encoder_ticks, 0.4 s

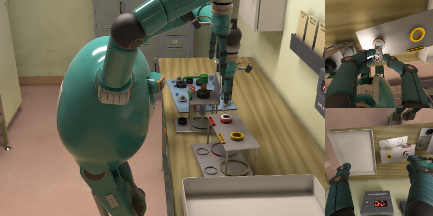R joints 4 139 33 86 139 -108 -67, 342 -352 450, 0 0 -100, 0 100 0, 126, tips 0 -75 146, 12 74 147, -12 74 147. L joints 132 17 -94 69 -54 81 -28, 416 -143 237, 0 -1 -100, -20 -98 1, 15, tips 0 17 145, 12 -15 147, -12 -16 147. Torso joints 470. Base. Camera 128 -1536 868, 3 90 -43, 100 -4 0
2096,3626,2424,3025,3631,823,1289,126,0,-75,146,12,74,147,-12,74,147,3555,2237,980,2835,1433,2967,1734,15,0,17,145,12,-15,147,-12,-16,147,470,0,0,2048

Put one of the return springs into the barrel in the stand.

2095,3626,2424,3025,3632,823,1289,126,0,-75,146,12,74,147,-12,74,147,3547,2224,976,2814,1426,2963,1725,1,0,9,143,12,-8,145,-12,-10,145,470,0,0,2048
